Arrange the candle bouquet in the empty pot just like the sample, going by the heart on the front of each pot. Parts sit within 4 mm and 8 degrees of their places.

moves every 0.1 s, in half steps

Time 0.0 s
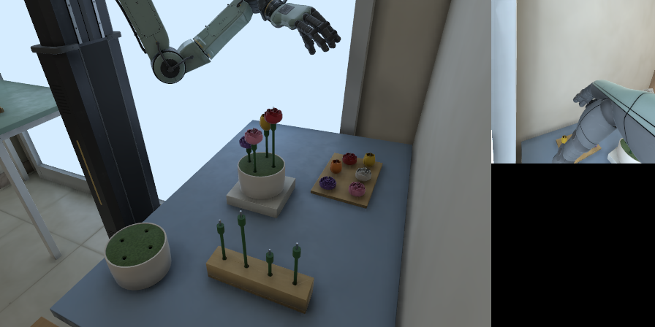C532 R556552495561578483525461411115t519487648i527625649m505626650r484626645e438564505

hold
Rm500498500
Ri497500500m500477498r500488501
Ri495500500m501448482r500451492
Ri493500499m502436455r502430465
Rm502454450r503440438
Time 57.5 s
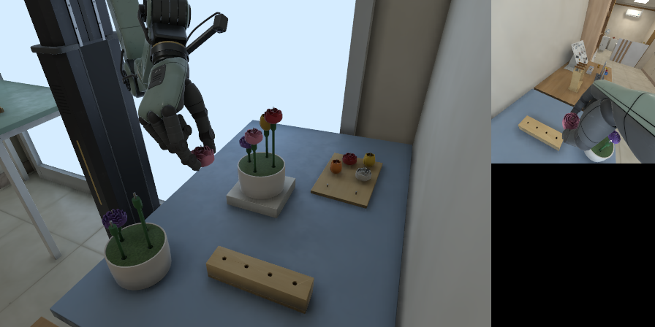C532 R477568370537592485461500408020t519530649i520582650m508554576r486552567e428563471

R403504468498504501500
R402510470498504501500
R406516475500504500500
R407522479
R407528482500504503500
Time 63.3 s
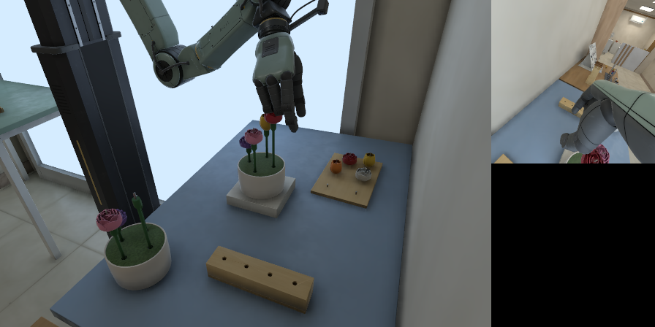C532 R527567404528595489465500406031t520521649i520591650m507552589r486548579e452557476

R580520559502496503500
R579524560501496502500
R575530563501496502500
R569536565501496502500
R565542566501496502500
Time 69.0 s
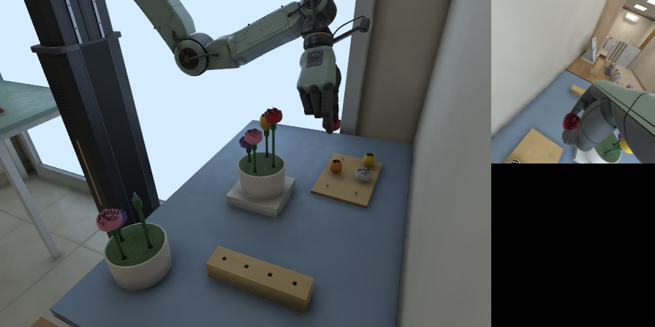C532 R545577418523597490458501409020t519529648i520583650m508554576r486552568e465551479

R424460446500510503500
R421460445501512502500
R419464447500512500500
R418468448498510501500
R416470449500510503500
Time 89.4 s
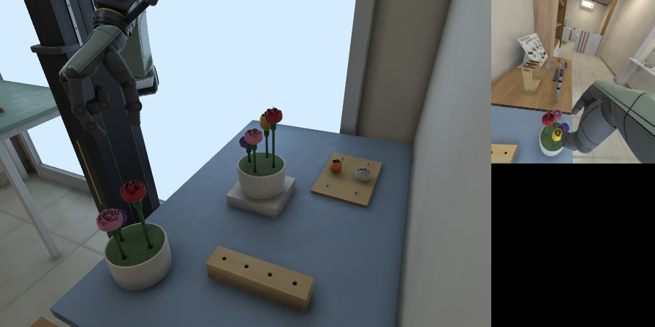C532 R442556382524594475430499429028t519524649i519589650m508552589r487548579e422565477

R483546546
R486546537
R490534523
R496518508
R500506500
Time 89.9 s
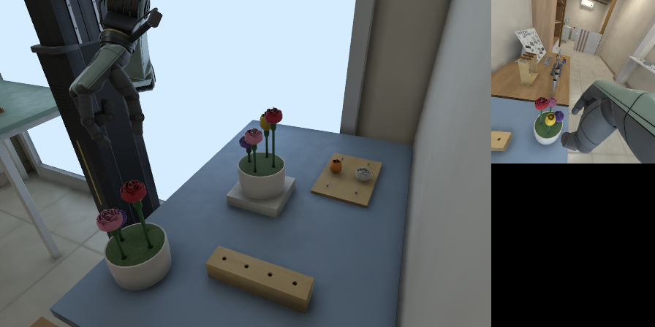C532 R439566390524594475430499429028t519524649i519589650m508552589r487548579e417567491

hold
hold
hold
hold
hold
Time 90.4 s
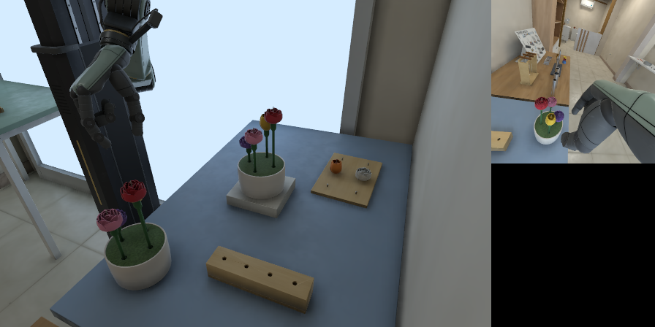C532 R439566390524594476430500429028t519524649i519589650m508552589r487548579e417567491

hold
hold
hold
hold
hold
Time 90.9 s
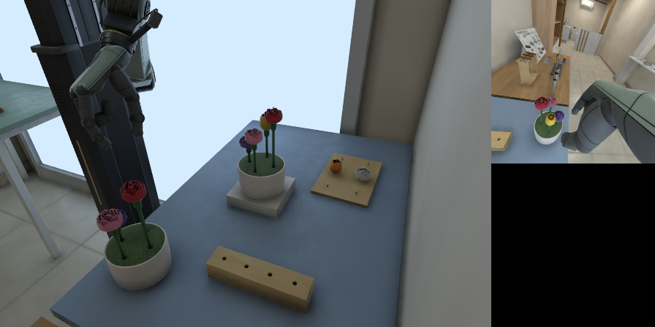C532 R439566390524594476430500429028t519524649i519589650m508552589r487548579e417567491

done
